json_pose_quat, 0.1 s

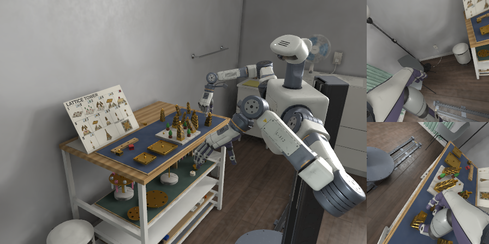R 335 -549 107, -17 -24 -96, 56 78 -29, 23, tips 15 20 125, 15 74 125, 6 43 74, -10 40 66, -21 40 59. L 405 363 299, 0 0 -100, -100 0 0, 96, tips 15 12 123, 21 -106 124, 4 -106 125, -13 -107 122, -28 -104 102. Base. Camera 530 1212 806, -2 -92 -40, -100 1 1
{"right": {"position": [0.335, -0.549, 0.107], "rotation": [0.046, -0.304, -0.941, 0.141], "gripper": 0.023, "thumb": [0.015, 0.020, 0.125], "index": [0.015, 0.074, 0.125], "middle": [0.006, 0.043, 0.074], "ring": [-0.010, 0.040, 0.066], "little": [-0.021, 0.040, 0.059]}, "left": {"position": [0.405, 0.363, 0.299], "rotation": [0.000, -0.707, 0.707, 0.000], "gripper": 0.096, "thumb": [0.015, 0.012, 0.123], "index": [0.021, -0.106, 0.124], "middle": [0.004, -0.106, 0.125], "ring": [-0.013, -0.107, 0.122], "little": [-0.028, -0.104, 0.102]}, "base": [0.000, 0.000, 0.000]}

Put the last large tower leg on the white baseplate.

{"right": {"position": [0.333, -0.552, 0.092], "rotation": [0.045, -0.304, -0.941, 0.140], "gripper": 0.016, "thumb": [0.015, 0.025, 0.124], "index": [0.015, 0.070, 0.124], "little": [-0.022, 0.040, 0.058]}, "left": {"position": [0.406, 0.363, 0.299]}}
